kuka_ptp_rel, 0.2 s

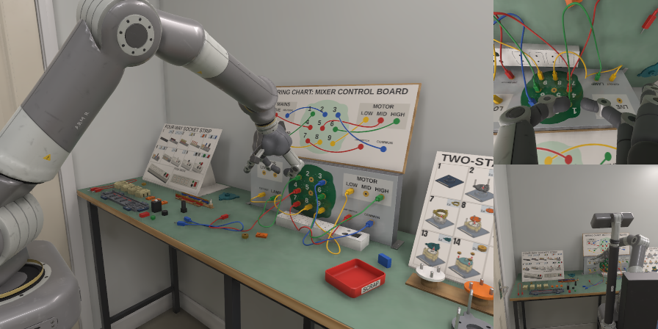R joints 38 32 48 91 -35 41 -94, 772 3 173, 52 14 -84, -15 99 8, 16, tips 0 -21 158, 30 118 163, 0 18 161, -30 121 160. Torso joints 669. Base. Camera 47 -651 416, 65 73 -22, 75 -66 -1

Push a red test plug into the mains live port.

PTP_REL {A1 2.79, A2 -4.96, A3 2.18, A4 7.15, A5 2.78, A6 -3.35, A7 2.10}
GRIP(16.2)
SET_index({index_x 0.0, index_y 3.5, index_z -3.9})
SET_ring({ring_x 0.0, ring_y 1.1, ring_z -1.2})
